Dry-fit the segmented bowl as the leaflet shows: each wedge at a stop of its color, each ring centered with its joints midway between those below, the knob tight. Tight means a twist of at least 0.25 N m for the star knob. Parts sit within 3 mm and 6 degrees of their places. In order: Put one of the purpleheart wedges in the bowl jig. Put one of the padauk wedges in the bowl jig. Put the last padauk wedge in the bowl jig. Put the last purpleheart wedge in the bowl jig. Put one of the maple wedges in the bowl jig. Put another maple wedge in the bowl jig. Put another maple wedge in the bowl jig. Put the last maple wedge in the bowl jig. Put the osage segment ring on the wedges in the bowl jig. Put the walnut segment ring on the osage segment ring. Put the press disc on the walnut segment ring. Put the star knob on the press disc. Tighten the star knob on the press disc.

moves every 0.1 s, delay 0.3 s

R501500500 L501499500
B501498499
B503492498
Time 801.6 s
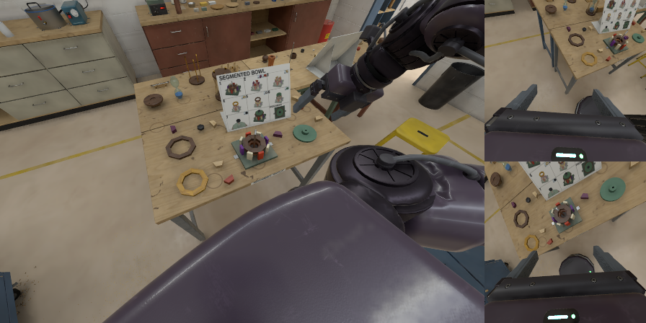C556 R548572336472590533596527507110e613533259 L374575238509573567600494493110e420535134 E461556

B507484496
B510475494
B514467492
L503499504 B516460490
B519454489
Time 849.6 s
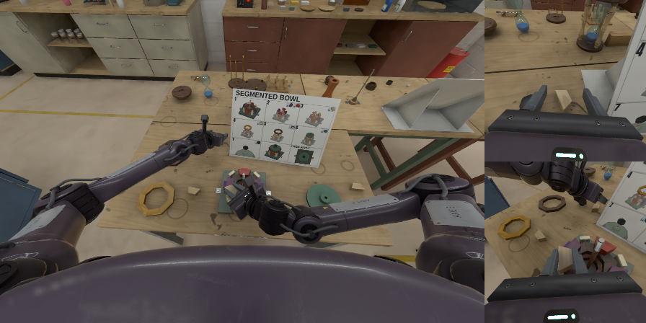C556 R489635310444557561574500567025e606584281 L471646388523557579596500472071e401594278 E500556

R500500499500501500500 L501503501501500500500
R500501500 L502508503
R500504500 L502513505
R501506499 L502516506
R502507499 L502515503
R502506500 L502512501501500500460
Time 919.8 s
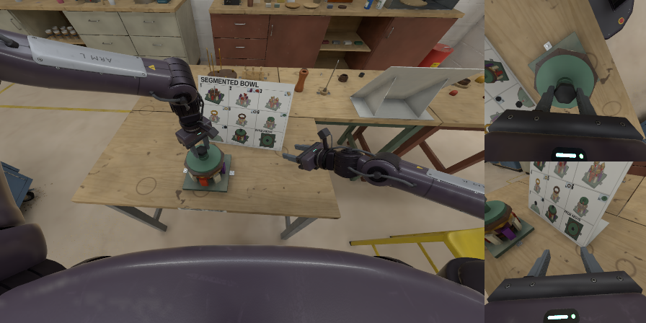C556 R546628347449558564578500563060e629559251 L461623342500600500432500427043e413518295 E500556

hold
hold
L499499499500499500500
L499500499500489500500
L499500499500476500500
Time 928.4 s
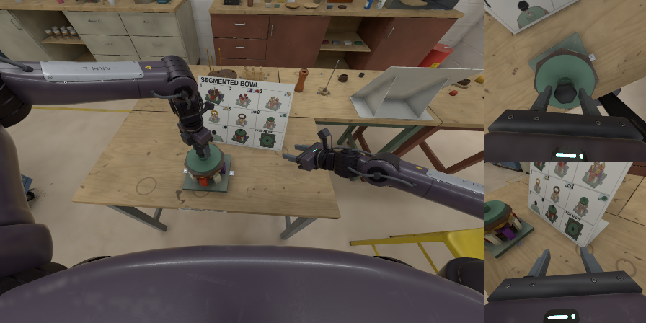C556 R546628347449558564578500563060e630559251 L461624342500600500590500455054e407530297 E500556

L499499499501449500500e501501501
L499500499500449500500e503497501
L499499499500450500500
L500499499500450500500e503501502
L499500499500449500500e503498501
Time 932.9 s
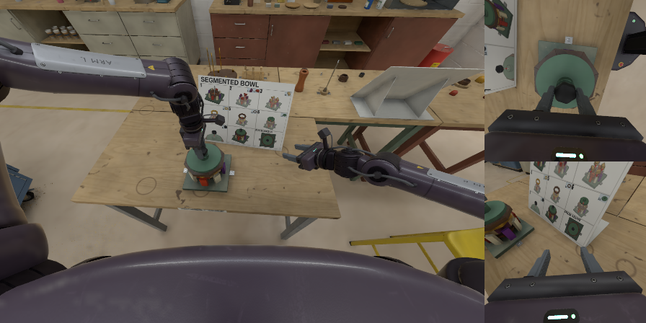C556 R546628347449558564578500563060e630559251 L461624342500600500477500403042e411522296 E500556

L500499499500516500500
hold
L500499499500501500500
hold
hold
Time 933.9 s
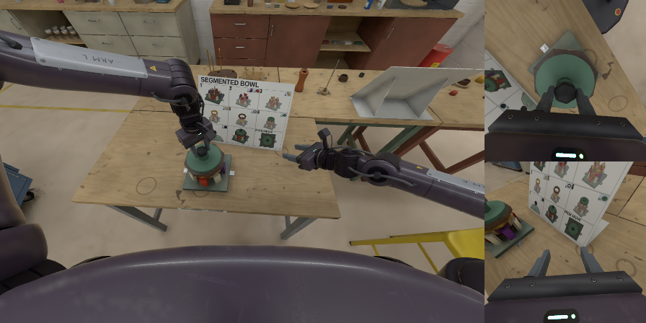C556 R546628347449558564578500563060e630559251 L461624342499600500426499433042e413519295 E500556

L498500498500476500500
L498500499500462500500
L499500499501452500500
L499500499501448500500
L499500498500447500500
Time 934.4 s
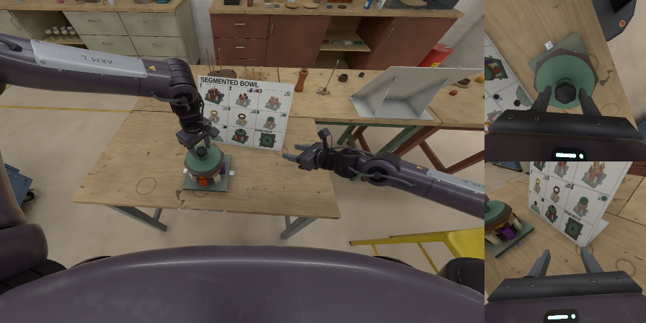C556 R546628347449558564578500563060e629559251 L461624342500600500452499412054e412521296 E500556

L499499499500446499500
L499499499500446500500
L499499499500447500500
L499500499501447500500e499508502
L499500499501446500500
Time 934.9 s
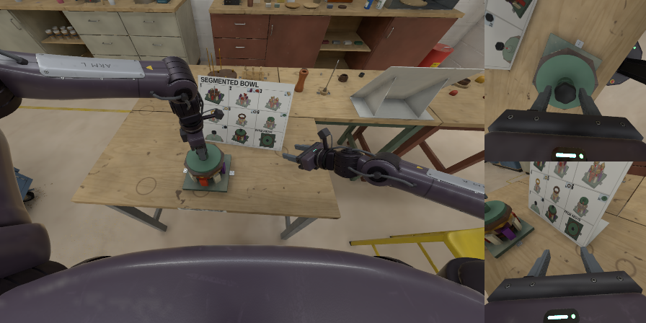C556 R546628347449558564578500563060e629559251 L461624342500600500549500413054e408528297 E500556

L500499498500447500500e502500501
L499499499500447500500
L500499499500447500500e503498501
L499500499500447500500e502498501
L499499499500447500500e500502501
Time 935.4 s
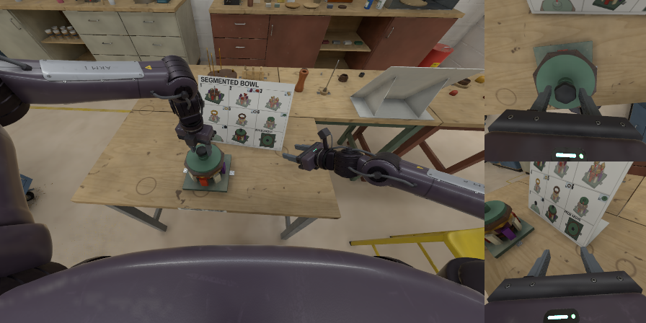C556 R546628347449558564578500563060e629559251 L461624342499600500600501496054e407531297 E500556

L499500498500446500500e501500501
L499499499500446500500
L500499499501447500500e502499501
L499500499500447500500e502500501
L499499499500447500500e501502501
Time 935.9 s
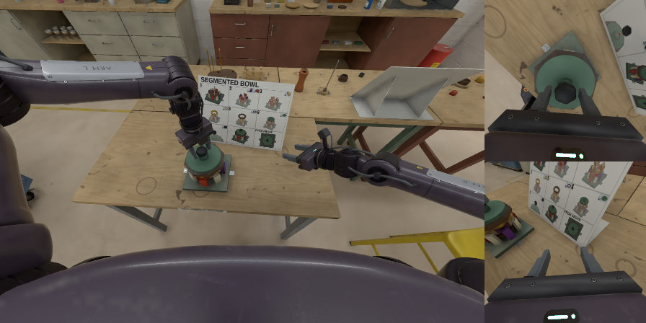C556 R546628347449558564578500563060e629559251 L461624342500600500556500583054e407531297 E500556

L499500499500446500500e502499501
L499500499500446500500
L500499499500447500500e502499501
L499499498500447500500e502498500
L499499498500449500479
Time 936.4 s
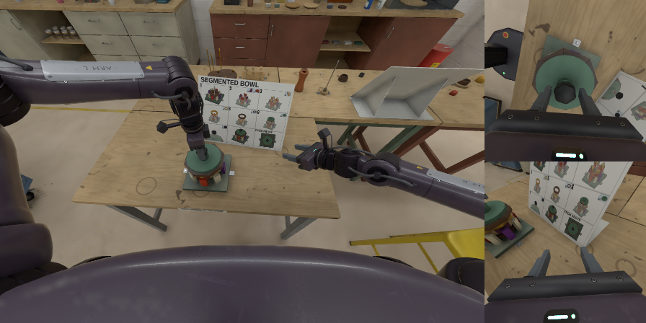C556 R546628347449558564578500563060e629559251 L461624342500600500458500591054e407531297 E500556

L499500499500458500500e501500501
L499500500500470500500
L499499499501484500500e502497500
L499499498501496500500
L499499499500510500500
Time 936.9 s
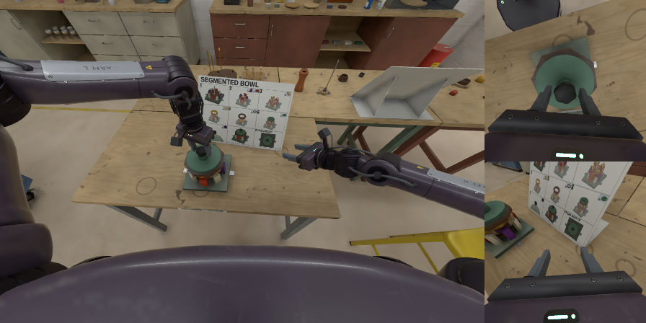C556 R546628347449558564578500563060e629559251 L461624342499600500405499530054e407531297 E500556

L499499499500524500500
L499499499500538500500
L499499499500548500500
L499499499500552500500
L499499499500553500500
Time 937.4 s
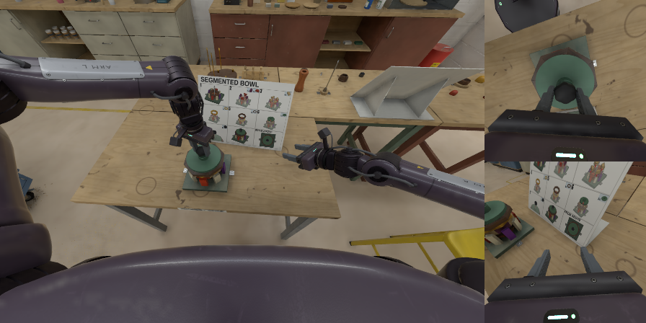C556 R546628347449558564578500563060e629558251 L461624342499600500417499556042e408529297 E500556

L499499499500554500500e507489500
L499499499500554500500
L499499499500553500500
L499499499500553500500
L499499499500553500500e503502502
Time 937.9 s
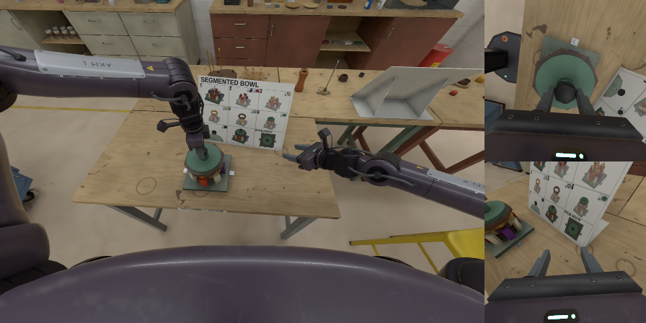C556 R546628347449558564578500563060e629559251 L461624342500600500504500600042e410524296 E500556

L499499499500553501500
L499499499500554500500e502503502
L499499499500554500500
L499499499500553500500e501503502
L499499499500553501500
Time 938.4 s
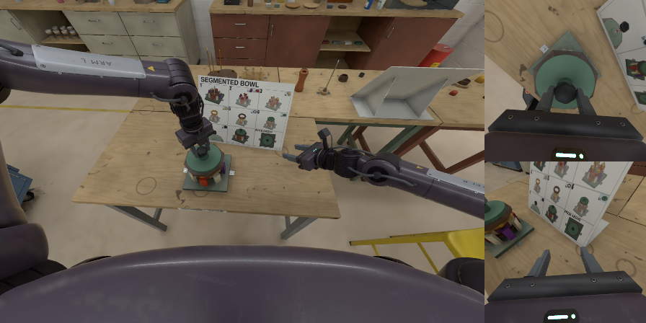C556 R546628347449558564578500563060e629559251 L461624342500600500587500549042e410523296 E500556

L499499499500553500500e503501502
L499499499500554500500
L499499499500554500500e502502502
L499499499500553500500
L499499499501553500500e501503502
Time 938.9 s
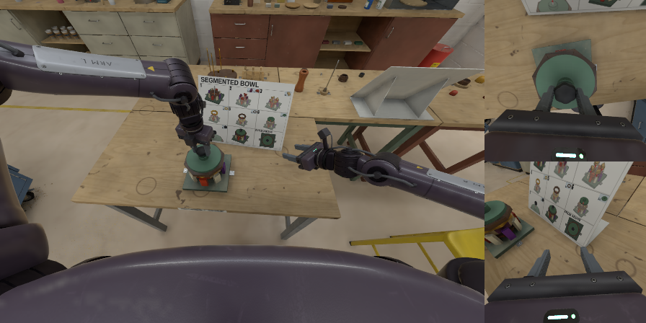C556 R546628347449558564578500563060e629559251 L461624342500600500588500452042e411522296 E500556

L500499499501553500500
L500499499500553500500e501503502
L500499499500554500500
L500499499500554500500
L499499499500552500500
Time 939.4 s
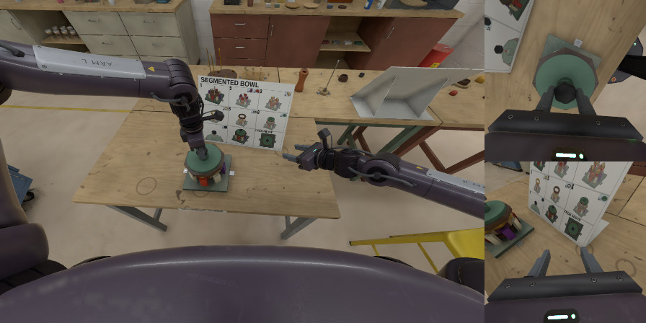C556 R546628347449558564578500563060e630559251 L461624342500600500506500400042e411523296 E500556

L499499499500542500500
L499499499500530500500
L499499499500516500500
hold
hold
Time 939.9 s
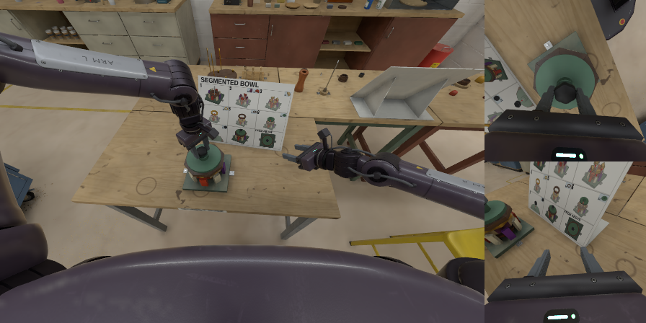C556 R546628347449558564578500563060e629559251 L461624342500600500429500429042e413519295 E500556

L499499499500501500512
L499499499500502500500
hold
L499499499500498500500
L499499499500489500500
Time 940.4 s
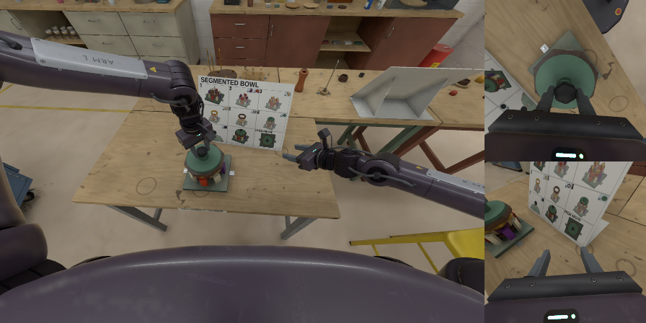C556 R546628347449558564578500563060e629559251 L461624342500600500425500434045e413519295 E500556

L499499498500478500500
L499500498500464500500
L499500499500454500500
L499500499500450500500
L499500499500449500500
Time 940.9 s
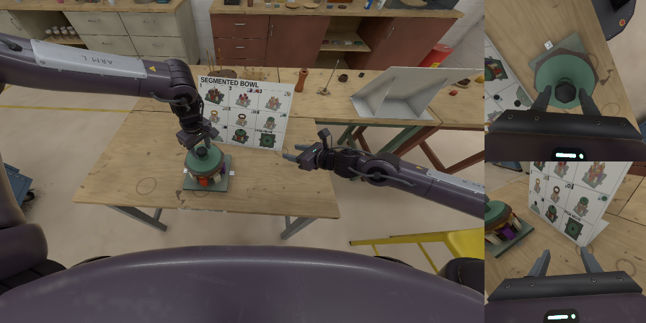C556 R546628347449558564578500563060e629559251 L461624342500600500451500413054e412521296 E500556

L499500499501448500500
L499499499501448500500e498509502
L499499498500449500500
L500499499500449500500
L499500499500449500500
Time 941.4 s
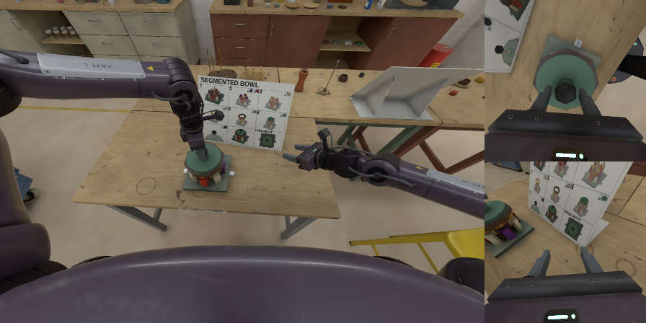C556 R546628347449558564578500563060e629559251 L461624342499600500544500410054e408527296 E500556

L499500499500449500500e499507502
L499500499500449500500e502499501
L500499499501449500500
L500499498501448500500e502500501
L499500498500448500500e503498501
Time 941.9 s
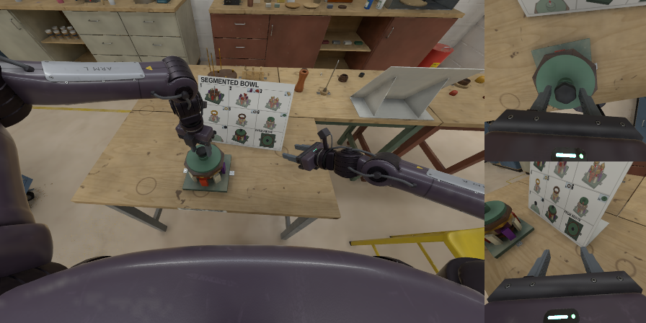C556 R546628347449558564578500563060e630559251 L461624342500600500599500486054e407531297 E500556

L499499499500449500500
L499499499500449500500e502500501
L499500499500449500500
L499499499500449500500e501501501
L499499499500448500500e502498501
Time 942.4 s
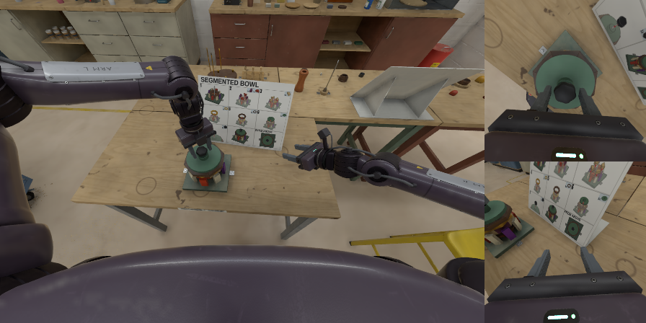C556 R546628347449558564578500563060e629559251 L461624342500600500566500575054e407531297 E500556

L499500499500449500500
L499500499501449500500e502500501
L499500499500449500500e502497500
L500499498500449500500e502500501
L500499499500448500500e502500501
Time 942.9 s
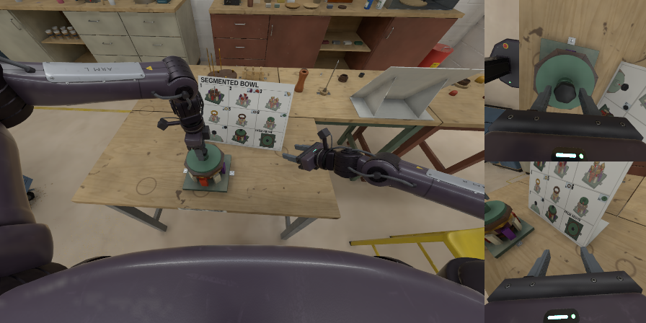C556 R546628347449558564578500563060e629559251 L461624342499600500475500597054e407531297 E500556

L499499499500448500500
L499499499500451500479e499504501
L499500499500460499500e501498500
L499500499501471500500
L499499498500484500500e502499501
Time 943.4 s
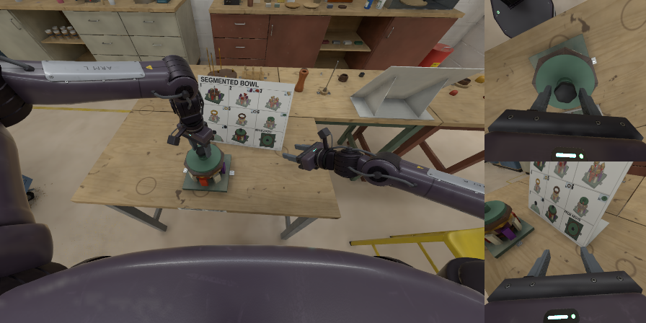C556 R546628347449558564578500563060e629559251 L461624342499600500406499534054e407531297 E500556

L499499499500497500500
L499499499500511500500
L499499499500524500500
L499499499500538500500
L499499499500548500500
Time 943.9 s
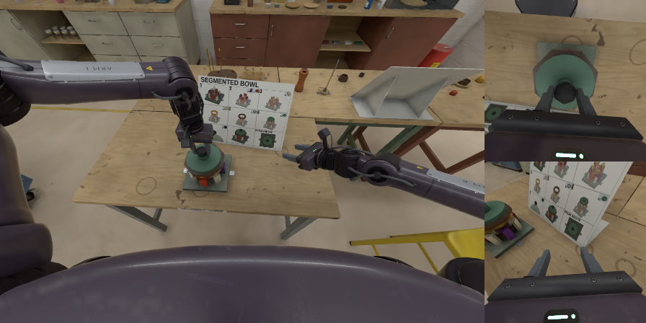C556 R546628347449558564578500563060e629559251 L461624342500600500401500514043e407530297 E500556

L499499499500552500500
L499499499500554500500
L499499499500554500500e507490500
L499499499500553500500
L499499499500554500500
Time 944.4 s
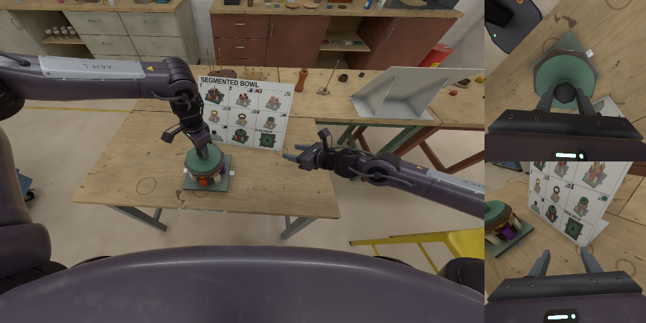C556 R546628347449558564578500563060e629559251 L461624342500600500448500585043e408527297 E500556

L499499499500554500500
L499499499500554500500e502500501
L499499499500554500500
L499499499500554500500e503501502
L499499499500553500500
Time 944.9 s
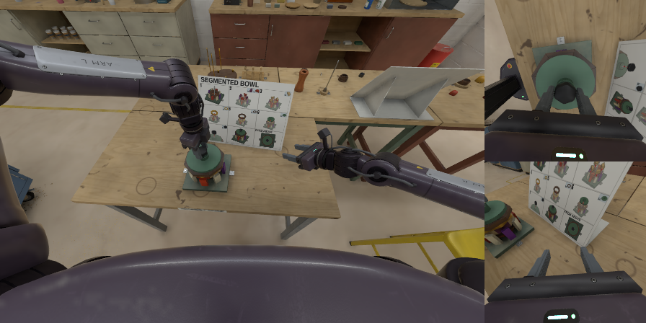C556 R546628347449558564578500563060e629559251 L461624342500600500546500589043e410523296 E500556

L499499499500553500500e502502502
L499499499500554500500
L499499499500554500500e502503502
L499499499500554500500
L499499499500554500500e501503502
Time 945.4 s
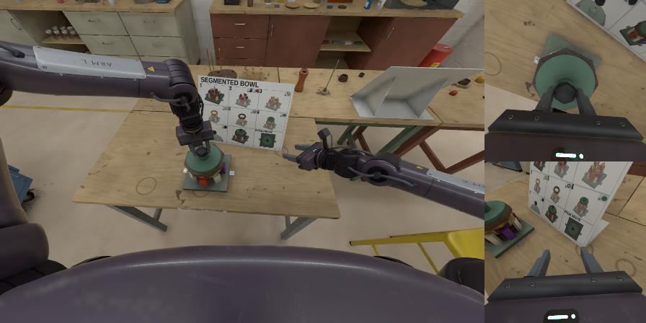C556 R546628347449558564578500563060e629559251 L461624342500600500600500507043e411523296 E500556

L499499499500552500500
L499499499501544500500
L499499499501537500500e502503502
L499499499500534500500
L499499499500533500500
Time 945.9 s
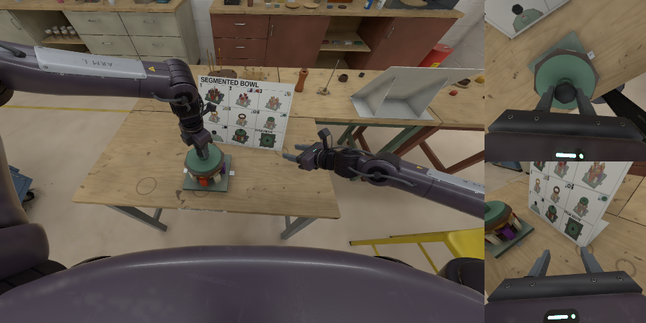C556 R546628347449558564578500563060e629559251 L461625342500600500563500423043e411522296 E500556

L499499499500533500500e503501502
L499499499500533500500e500504502
L499499499501533500500
L499499499501531500500
L499499499500520500500
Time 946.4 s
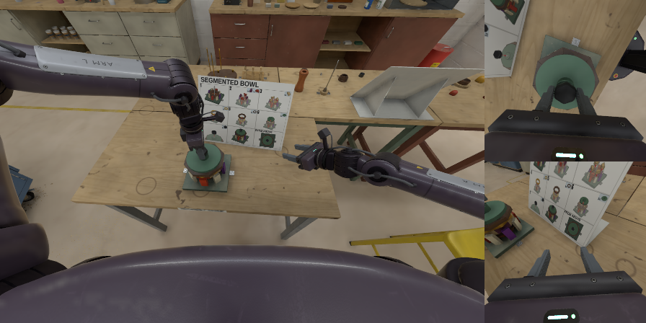C556 R546628347449558564578500563060e629559251 L461625342500600500507500400044e410523296 E500556

hold
hold
L500499499500502500528
hold
hold
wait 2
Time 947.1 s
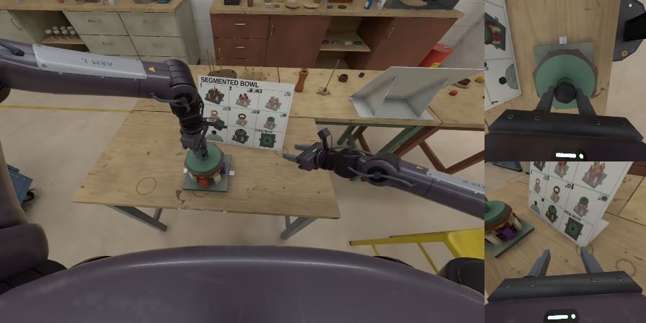C556 R546628347449558564578500563060e630559251 L461625342500600500479500402042e411522296 E500556

hold
hold
hold
L498498498
L499494498
L499488499
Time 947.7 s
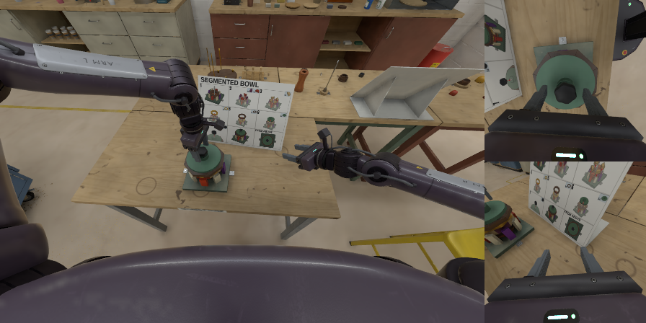C556 R546628347449558564578500563060e629559251 L461624342500600500477500403070e411522296 E500556

L498480498502499499500
L498474497504497498500
L498476496508494495500
L498481495512492493500
L496485494514491492500
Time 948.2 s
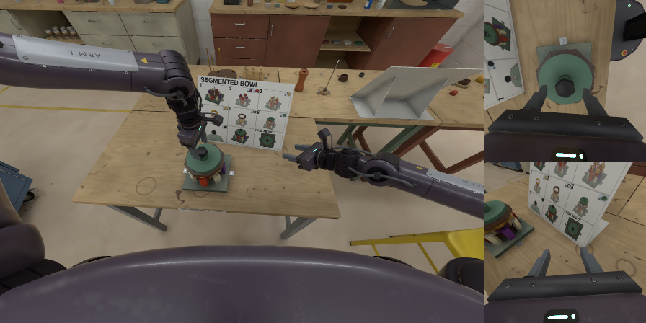C556 R546628347449558564578500563060e629559251 L461616341501600503479503402070e408518292 E500556

L496487494514491491500
L496489492513491490500
L495491491513491489500
L494494489512492490500
L494495488511493491500
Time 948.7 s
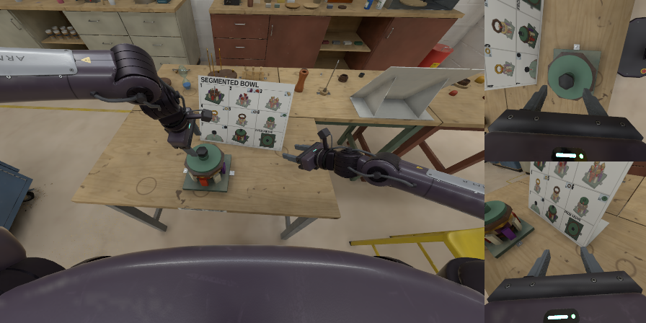C556 R546628347449558564578500563060e630559251 L459608338514595529498529404070e391521279 E500556

L495496489509494492500e478525476
L496497491507495493500
L497498494505497495500
L498499495503498497500
hold
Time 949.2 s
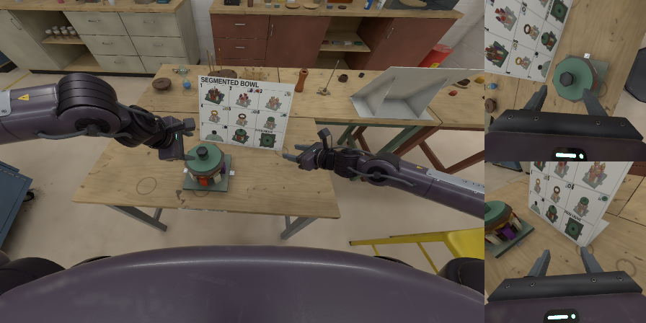C556 R546628348449558564578500563060e630559252 L457606333523584549516546413070e377532264 E500556

hold
hold
hold
hold
hold
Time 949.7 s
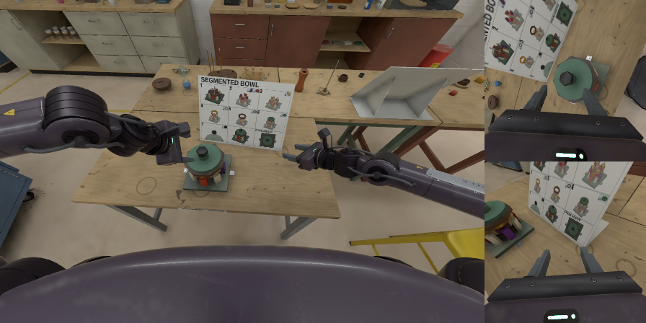C556 R546628348449558564578500563060e630559252 L456605332525582552519548414070e375534261 E500556

hold
hold
hold
hold
hold
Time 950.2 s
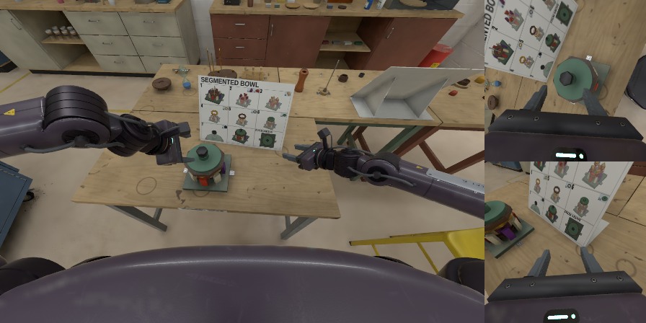C556 R546628348449558564578500563060e630559252 L456605332525582551519548414070e375534261 E500556

done
